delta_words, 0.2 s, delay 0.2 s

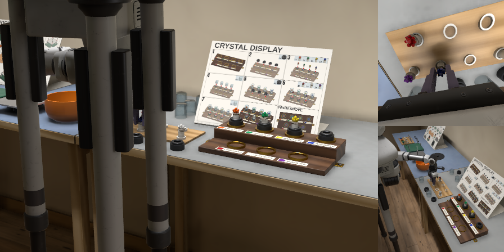R -153 513 1716, 0 100 0, 87 0 -50, 23. Base. Camera 1355, 0 29 96, 100 0 0

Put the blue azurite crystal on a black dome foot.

R up 10 close 7 B500500500
